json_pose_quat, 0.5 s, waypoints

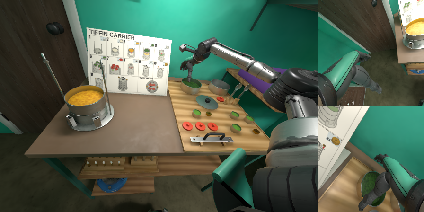R 602 -581 99, -1 0 -100, 88 -48 -1, 96, tips 15 -32 111, 21 125 111, 4 126 112, -12 126 108, -29 121 89. L 458 243 246, 0 0 -100, -100 0 0, 96, tips 15 12 123, 21 -106 124, 4 -106 125, -13 -107 122, -28 -104 102. Base. Head -35 29. Camera 186 -52 392, 56 -50 -66, -56 -82 15
{"right": {"position": [0.602, -0.581, 0.099], "rotation": [0.004, -0.860, -0.509, 0.002], "gripper": 0.096, "thumb": [0.015, -0.032, 0.111], "index": [0.021, 0.125, 0.111], "middle": [0.004, 0.126, 0.112], "ring": [-0.012, 0.126, 0.108], "little": [-0.029, 0.121, 0.089]}, "left": {"position": [0.458, 0.243, 0.246], "rotation": [0.000, 0.707, -0.707, 0.000], "gripper": 0.096, "thumb": [0.015, 0.012, 0.123], "index": [0.021, -0.106, 0.124], "middle": [0.004, -0.106, 0.125], "ring": [-0.013, -0.107, 0.122], "little": [-0.028, -0.104, 0.102]}, "base": [0.000, 0.000, 0.000], "head": [-0.613, 0.513]}

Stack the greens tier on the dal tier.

{"right": {"position": [0.576, -0.612, 0.106], "thumb": [0.014, -0.032, 0.111], "index": [0.021, 0.126, 0.112], "little": [-0.029, 0.122, 0.087]}, "left": {"position": [0.458, 0.244, 0.247]}, "head": [-0.611, 0.513]}
